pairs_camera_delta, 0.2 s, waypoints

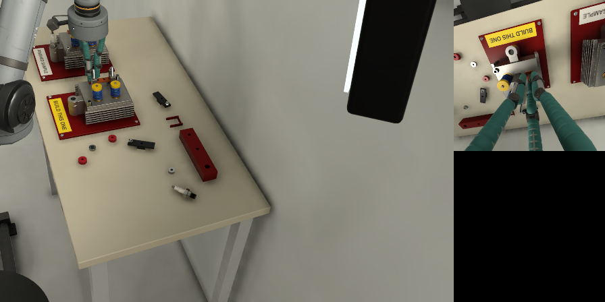R -385 -220 1348, -15 70 70, -81 -49 32, 14. Base. Camera 1808, 15 -70 -70

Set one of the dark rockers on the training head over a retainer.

position x=+5 y=-22 z=-22 | base forward=+0 left=+0 turn_left=+0.0
